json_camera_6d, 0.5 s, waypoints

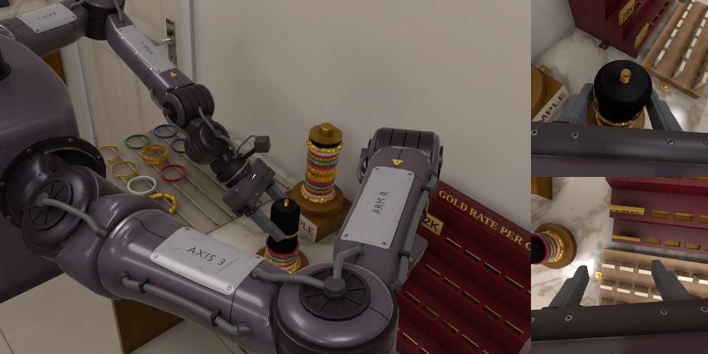R 175 149 854, -2 60 80, 78 52 -36, 78. L 35 86 988, 68 71 19, -36 55 -75, 64. Base. Camera 797, 5 -79 -61
{"right": {"position": [0.175, 0.149, 0.854], "rotation": [0.629, -0.616, 0.474, 0.777, 0.516, -0.360], "gripper": 0.078}, "left": {"position": [0.035, 0.086, 0.988], "rotation": [0.636, -0.442, -0.633, -0.364, 0.551, -0.751], "gripper": 0.064}, "base": [0.000, 0.000, 0.000]}

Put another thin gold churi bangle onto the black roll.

{"right": {"position": [0.175, 0.149, 0.853], "rotation": [0.629, -0.616, 0.475, 0.777, 0.516, -0.360], "gripper": 0.078}, "left": {"position": [0.033, 0.116, 1.012], "rotation": [0.632, -0.442, -0.637, -0.364, 0.556, -0.747], "gripper": 0.084}, "base": [0.000, 0.000, 0.000]}
